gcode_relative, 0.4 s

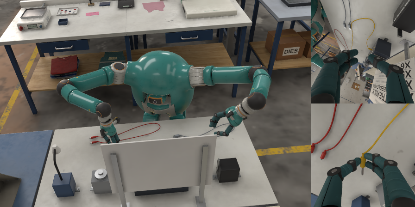R 486 -177 73, 0 1 -100, 42 91 1, 7, tips 0 -13 145, 12 11 146, -12 11 147. L 476 339 247, 0 -64 -77, 87 38 -32, 24, tips 0 21 145, 12 -20 146, -12 -20 146. Base. Camera 1460 306 1207, -75 -18 -64, -19 98 -5

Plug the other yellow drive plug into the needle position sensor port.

T1 G91 G1 X33.0 Y-17.8 Z-2.8 A-0.5 B-0.4 C29.0 S0.0
T2 G91 G1 X0.0 Y0.0 Z0.0 A0.0 B0.0 C0.0 S24.1
